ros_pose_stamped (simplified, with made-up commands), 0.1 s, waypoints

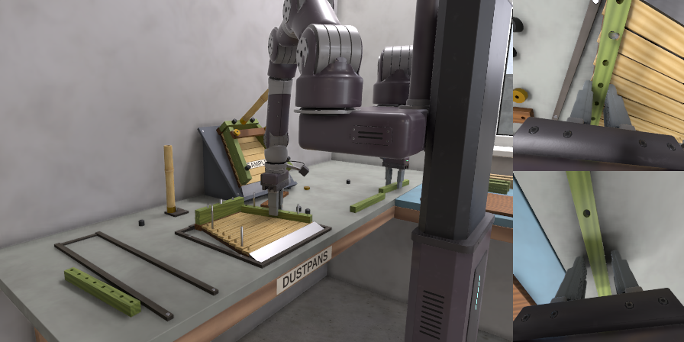R 230 -686 21, 1 0 -100, 99 -10 0, 39. L 358 -33 39, 0 0 -100, -24 97 0, 21. Base. Camera -307 820 388, 64 -74 -20, -75 -66 0
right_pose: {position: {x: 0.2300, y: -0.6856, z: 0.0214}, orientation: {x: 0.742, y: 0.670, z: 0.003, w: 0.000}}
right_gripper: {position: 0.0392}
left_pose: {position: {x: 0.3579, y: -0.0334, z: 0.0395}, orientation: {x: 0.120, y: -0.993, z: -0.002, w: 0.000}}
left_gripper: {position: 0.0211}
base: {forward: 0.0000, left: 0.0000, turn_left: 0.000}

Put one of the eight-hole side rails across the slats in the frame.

right_pose: {position: {x: 0.2300, y: -0.6851, z: 0.0208}, orientation: {x: 0.742, y: 0.671, z: 0.004, w: 0.001}}
right_gripper: {position: 0.0002}
left_pose: {position: {x: 0.3579, y: -0.0332, z: 0.0405}, orientation: {x: 0.121, y: -0.993, z: -0.002, w: 0.000}}
left_gripper: {position: 0.0331}
base: {forward: 0.0003, left: 0.0000, turn_left: 0.000}
